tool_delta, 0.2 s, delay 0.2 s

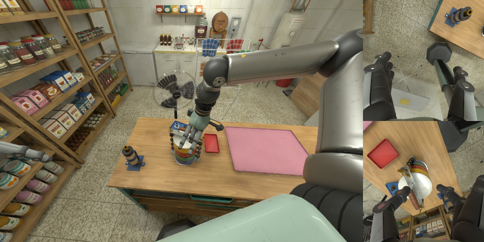R 66 447 350, -9 100 1, -52 -4 -86, 55, tips 0 -37 145, 23 103 129, 0 36 147, -23 102 130. L -449 309 141, 0 100 0, 96 0 28, 126, tips 0 76 145, 23 -74 147, 0 -74 147, -23 -74 147. Base. Head -16 45. Camera 755, 0 71 70, 100 0 0

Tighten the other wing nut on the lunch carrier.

R482561498503508500499t500500500i500500500m500500500r500501499 L500499500 B500500500 E500500
